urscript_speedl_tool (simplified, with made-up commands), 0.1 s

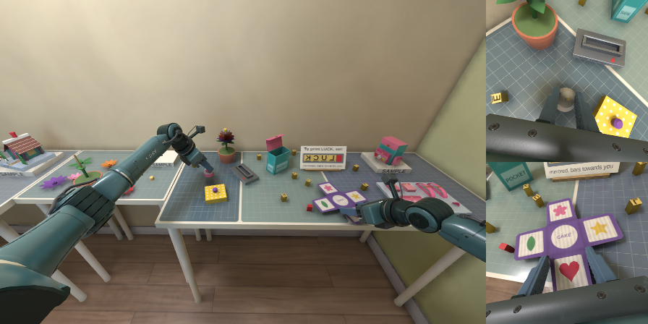R 356 460 413, -21 68 70, 96 0 29, 60. L -139 431 605, 45 84 31, 55 1 -83, 25. Base. Camera 1202, 0 56 83, 100 0 0

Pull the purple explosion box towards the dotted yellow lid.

right: speedl(in_tool([0.147, -0.043, -0.130, -0.05, -0.02, 0.02]), a=5)
right: rq_move(126)
left: speedl(in_tool([0.084, 0.047, -0.128, -0.03, -0.01, 0.09]), a=5)
left: rq_move(211)
set_base([0.000, 0.000, 0.00])
